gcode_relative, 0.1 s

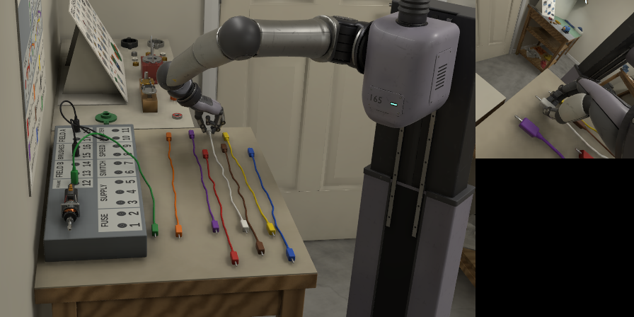R 172 -462 906, -18 -15 -97, -78 63 5, 8, tips 13 30 104, 19 51 105, 6 50 105, -8 34 49. Base. Camera 1588 753 1700, -71 -56 -42, -64 77 5

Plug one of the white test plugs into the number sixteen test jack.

G91 G1 X5.4 Y-1.7 Z16.0 A0.1 B-3.2 C-2.6 S0.0
